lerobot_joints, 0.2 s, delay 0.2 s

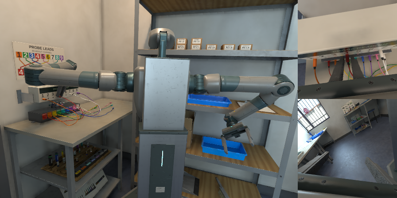R joints 69 111 -134 136 -84 93 -101, -118 -427 820, -89 31 -33, 45 66 -60, 128. L joints 79 105 -69 117 -111 92 -104, 370 736 987, 19 44 -88, 92 -39 0, 22. Torso joints 622. Base. Camera -889 128 1235, 98 -7 -20, -6 -100 4
{"right_j1.pos": 69.0, "right_j2.pos": 110.5, "right_j3.pos": -134.1, "right_j4.pos": 136.2, "right_j5.pos": -83.6, "right_j6.pos": 93.1, "right_j7.pos": -101.2, "right_grip.pos": 100, "left_j1.pos": 79.3, "left_j2.pos": 105.4, "left_j3.pos": -69.3, "left_j4.pos": 116.6, "left_j5.pos": -110.8, "left_j6.pos": 91.8, "left_j7.pos": -103.5, "left_grip.pos": 17, "t1.pos": 622.1, "forward.pos": 0.0, "left.pos": 0.0, "turn_left.pos": 0.0}

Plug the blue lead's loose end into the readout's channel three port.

{"right_j1.pos": 69.0, "right_j2.pos": 110.4, "right_j3.pos": -134.2, "right_j4.pos": 136.2, "right_j5.pos": -83.6, "right_j6.pos": 93.0, "right_j7.pos": -101.2, "right_grip.pos": 100, "left_j1.pos": 82.3, "left_j2.pos": 99.9, "left_j3.pos": -66.3, "left_j4.pos": 121.8, "left_j5.pos": -109.1, "left_j6.pos": 99.0, "left_j7.pos": -100.5, "left_grip.pos": 17, "t1.pos": 622.7, "forward.pos": 0.0, "left.pos": 0.0, "turn_left.pos": 0.0}
